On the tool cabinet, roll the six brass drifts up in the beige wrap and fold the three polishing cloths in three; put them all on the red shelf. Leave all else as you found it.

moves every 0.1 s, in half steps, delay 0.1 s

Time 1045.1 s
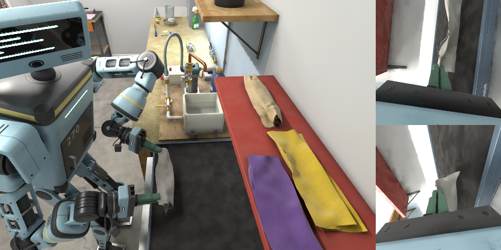C542 R480662344593523527478597494002e369699324 L476662394591526468476597508003e461604464

R524474502497500505500 L524472502
R524474502498500506500 L525474500501500502500
R527474501498500506500 L527474501501500504500
R525474500498500506500 L524474502
R522476502e550490499 L522476504501498502500
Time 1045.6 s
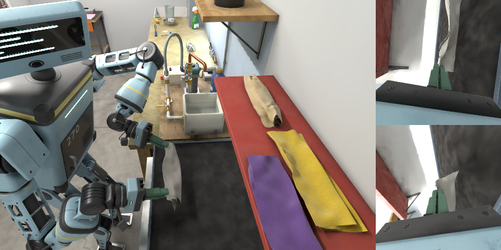C542 R487654345592528527473596492002e384697321 L483655395591529469472596509003e461598471

R518480501499500504500 L518480501
R514484502 L515486500
R510490501499500502500 L510490501499500502500
R504496499
hold
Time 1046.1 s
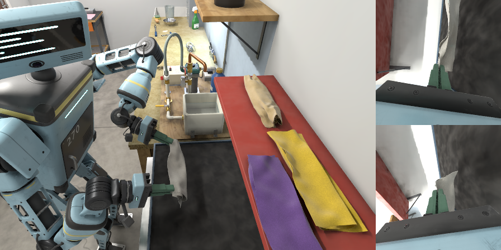C542 R490651345591531526471595491002e392695321 L487651395590531470471595509003e460595473

hold
R500500500
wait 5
R506486502 L506486502502500501500e495482505
R512470501499502502500 L512470501e491472510
R518458501 L518456501e489468518
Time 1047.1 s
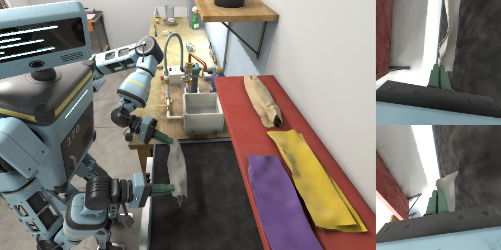C542 R491649345592531526471595492002e396693320 L487649395590531470471595510003e459592474

R522452502 L522450502501498502500
R526442503499500502500 L524442502
R526440503e571458498 L524440502501498502500
R526440503499502502500e568456501 L526440503
R526442503499502502500e564454500 L526440503
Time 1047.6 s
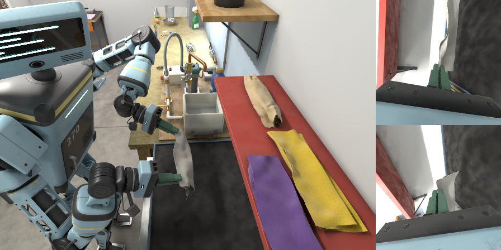C542 R497634346591532525469595491002e414683319 L494634396590533472469594510003e455583481

R527440501499502502500e562450500 L524440502501500502500
R524440502e558448501 L522440502
R520438501499500502500e553446502 L520438501
R518438501e545440485 L518438503500498500500
R516434502500502500500e536434472 L516436502
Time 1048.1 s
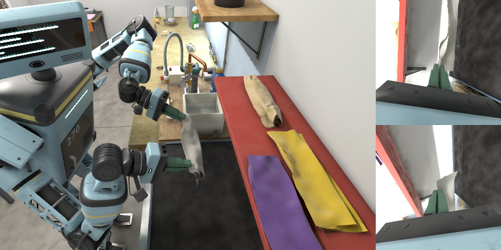C542 R504617346591534524467594491002e429669318 L500618396590534472467594510003e451576485

R515436500e530432466 L515438500
R514434502e527432470 L513436499
R515436500 L514438502
R513434499 L514434502500498500500
R514436502e521434483 L514436502
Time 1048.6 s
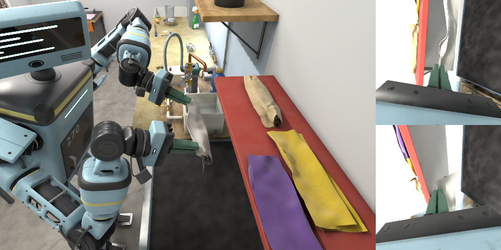C542 R508600346591534523467594491002e437651312 L504600397590534473467594510003e446570487

R514436502e519432484 L513436499
R513436499500502500500 L513436499
R512436501 L512436501
R516436500 L516438502e485482494
R527442501 L526442503e488484491
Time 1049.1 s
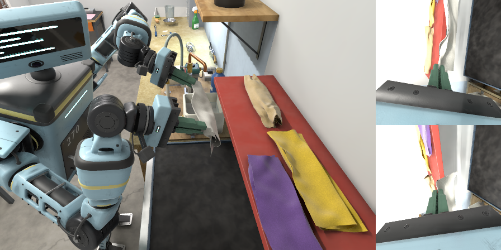C542 R511582347591535523466594491002e442633312 L507583397590534474467594510003e442565486

R537448501 L537450501
R549460503 L549460503500498500500
R559474503 L557476503
R565484505e515474529 L561486504
R565494505e513480530 L563494504
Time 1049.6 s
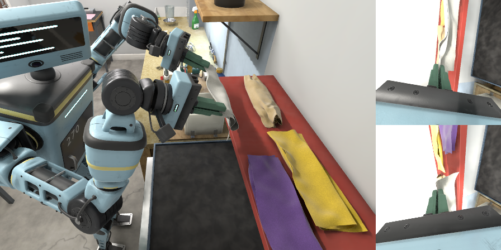C542 R524571348591535523466594491002e446622318 L519572397590535475467594510003e444566482

R565504505e510486525 L562504506
R561508504 L559508505
R553520502 L551520503
R543520501 L541518503
R529522501 L525520500
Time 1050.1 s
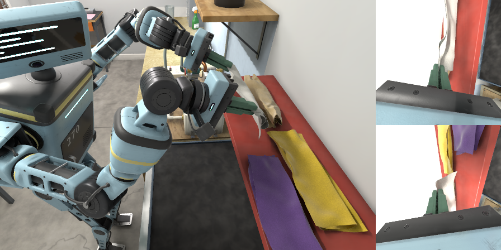C542 R540573349591535523466594491002e448619323 L535574399590535475467594510003e449572478

R514520502 L512518501
R504512501 L504512501
R500504500
hold
hold
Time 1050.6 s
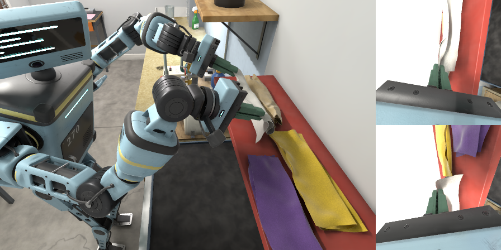C542 R543576349591534523467594491002e448620323 L537577399590534475467594510003e450573478

hold
hold
hold
hold
hold
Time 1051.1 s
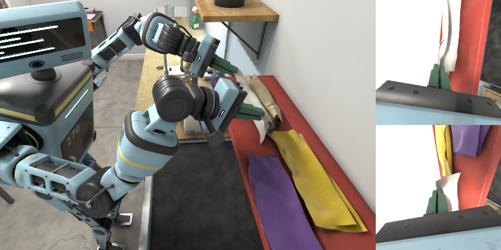C542 R543576349591534523467594491002e448620323 L537577399590534475467594510003e450573478

hold
hold
hold
hold
hold
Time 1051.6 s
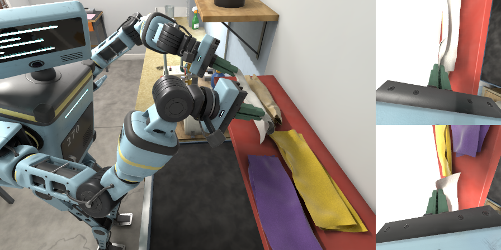C542 R543576349591534522467594491002e448620323 L537577399590534475467594510003e450573478

hold
R500504500502500501500 L500504500
R500508500 L500508500
R501512498 L500514500e499500504
R499514498 L498516499500502500500e498498506
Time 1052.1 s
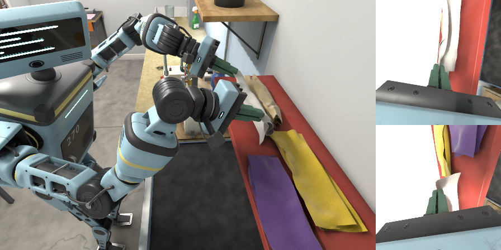C542 R543578349591534523467594492002e448622323 L537579399590534475467594510003e450574478

R494514498499500502500 L494514500
R487512501 L491512502499500502500
R485514500499500504500 L487514501501500504500
R486514498498500506500 L486514498500500506500
R486512498498500506500 L486512498501500504500
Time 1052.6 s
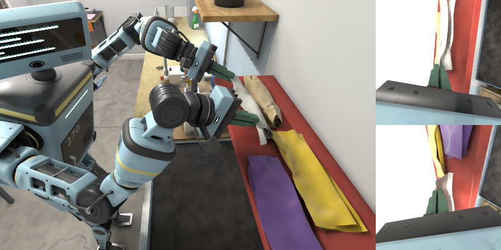C542 R540581349590537522464593491002e448625321 L535583399589537474465593510003e450573480

R484512500 L486512498501500504500
R484512500499500504500 L486512498503500505500
R485512500498500506500 L486512498
R485512500e498510501 L485512500501500504500
R485514500501500504500 L487512501501500504500
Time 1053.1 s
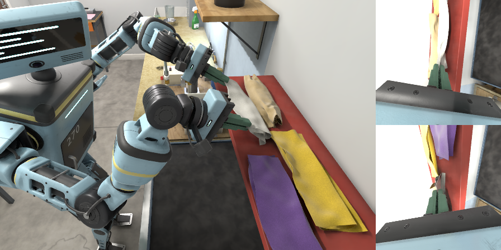C542 R536585348589540522461591491002e447627320 L531586399588540475461591511003e449573481

R485512500501500504500 L488512499501500504500
R486514498499500504500 L488514499501500504500
R488512499499500504500 L488510499
R490508499499500504500 L490508499501500502500
R492506500 L494506500
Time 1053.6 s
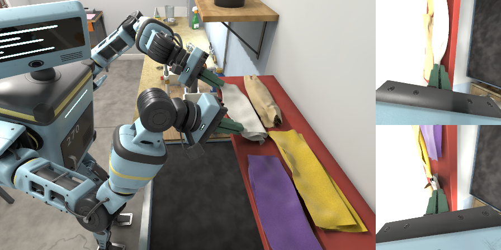C542 R532588348587543522458590490002e446630319 L528589398587543475458590512003e449573482

R494504498 L494504498
hold
R498500499
hold
hold
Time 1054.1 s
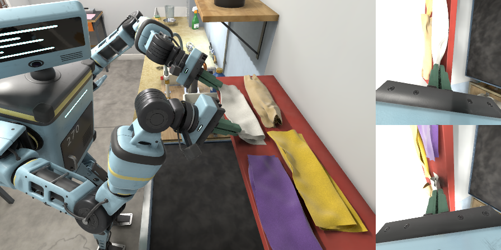C542 R531588348587544522457590490002e446630318 L527590398586544475458590512003e449573482

R502502499 L502502501
R506504500 L504504501
R508504500498498499500 L506504502499500502500
R508504502 L508504502
R508502502 L510504501
R508502500 L510504501
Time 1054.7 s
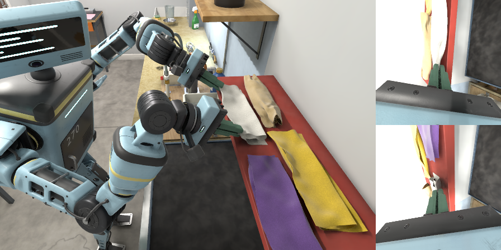C542 R533589348587544522458590489002e446630318 L529591399586544475457590512003e450574482

R508502500 L508502500
R508500500 L508500500
R506500500 L506500502
R504500501 L504500501
hold
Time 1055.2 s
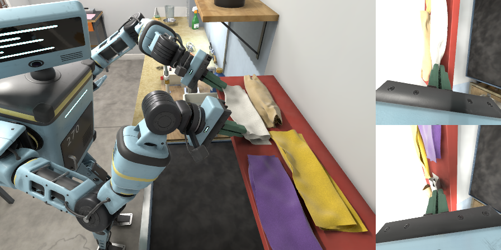C542 R535590348587544522458590489002e446630319 L531591399586544475458590512003e450575482

hold
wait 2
R500500500499500502515 L500500500500498500512
R500500500499500502513
R500500500500500500500 L500500500500500500500
hold
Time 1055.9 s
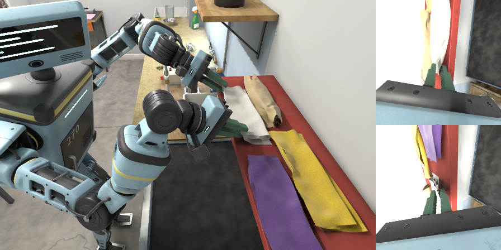C542 R535590348587544522457590489015e446629319 L531591399586544475457590512015e450575481

hold
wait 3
R498500499 L498500501
R494500498 L494500500
R488498497 L489498501
R485498496 L485498500
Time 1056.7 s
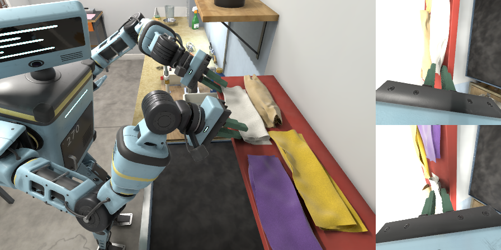C542 R534590348587544522457590489015e446630318 L530591399586544475457590512015e450574482

R484498498 L483498502
R484498498 L483498502
R482498497 L481498501501498498500
R482498497e501508498 L481496501
R483496495 L481498501e490488508
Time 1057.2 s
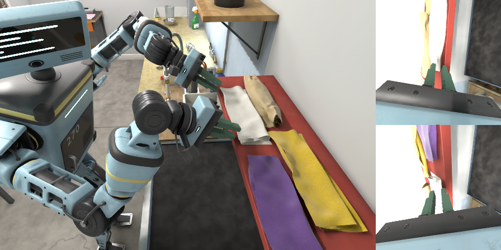C542 R529589347587544522458590489015e445631317 L525590399587543476458590512015e449573484

R482498497 L482498504
R482494497 L482494504
R486500496 L487498503
R490498497 L489498501
R492498498 L491498502
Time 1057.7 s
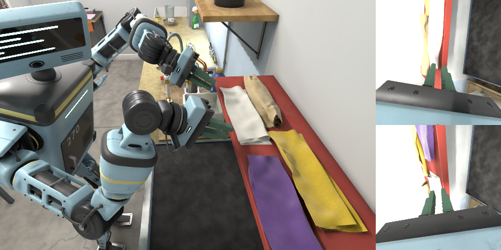C542 R525588346587544522457590489015e444632315 L521590400587543476458590512015e447571485

hold
hold
hold
R490492497499500502540 L492492500501500502540
R481484493499502502540 L481484501501500502540
R474474489499502502540 L472476505501498504540
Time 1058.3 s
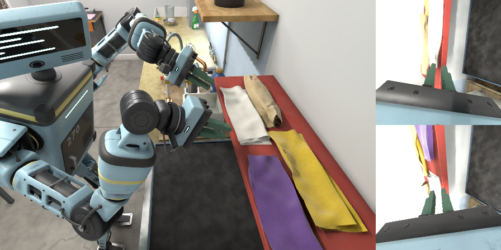C542 R523587346587545522457589489025e444631314 L519588400586544476457590512023e446569486

R470472488501500504540e494474484 L469474506501496504540
R469468484501500504540e488464474 L469468506501496504540
R471468478499500504539e488464474 L469466506501496504540
R474468472498502506500e489462472 L471468507501496504527
R477468469e485460469 L473468507501496504500
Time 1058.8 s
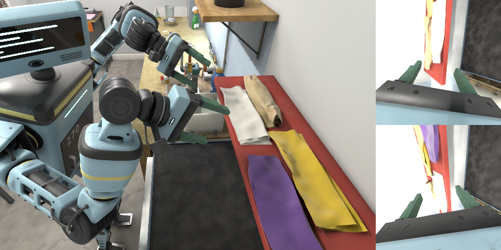C542 R515579341586547521454588489097e442622308 L510580402585548479454588511095e442564486

R478466467499502504500e486464476 L475466510501496504500
R477464469499502504500e488464484 L473464509501496504500
R477470469499502504500e484466481 L475468510501496504500
R479468470499502504500e479462476 L475468508501496504500
R481472470499502504500e483466479 L480472507
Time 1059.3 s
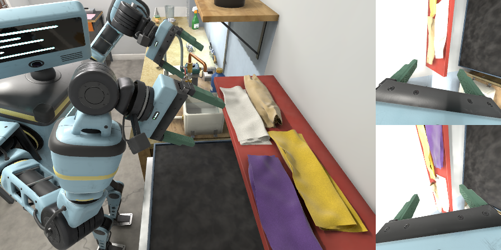C542 R509570333584551519450586489100e437612302 L503571404584551483450586510100e437559486

R484478475e484472481 L482476506501498502500
R488482482499500502500e485476486 L486482505501496502500e502502494
R490484489499500502500e487480488 L489484501e507506496
R498494493 L498496501
R501498498
